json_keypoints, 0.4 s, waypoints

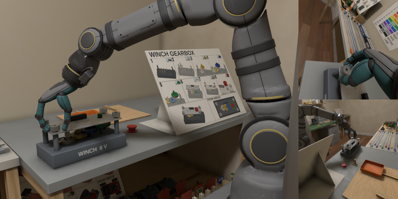R 446 266 98, 0 -2 -100, 67 74 -1, 27, tips 12 19 104, 20 59 105, 6 59 105. Base. Camera -160 508 290, 73 -65 -20, -67 -75 -1
{"arm": {"points": [446.1, 267.7, 217.9, 430.1, 248.3, 98.2, 461.4, 283.2, 97.6], "thumb": [12.3, 19.3, 104.2], "index": [19.7, 58.8, 105.4], "middle": [5.6, 58.7, 104.8]}, "base": [0.0, 0.0, 0.000]}

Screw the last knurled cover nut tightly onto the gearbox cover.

{"arm": {"points": [446.6, 267.2, 220.3, 450.6, 248.3, 100.3, 442.3, 285.4, 100.2], "thumb": [12.3, 24.3, 104.2], "index": [19.7, 53.8, 105.4], "middle": [5.5, 54.7, 104.7]}, "base": [0.4, -0.2, 0.001]}
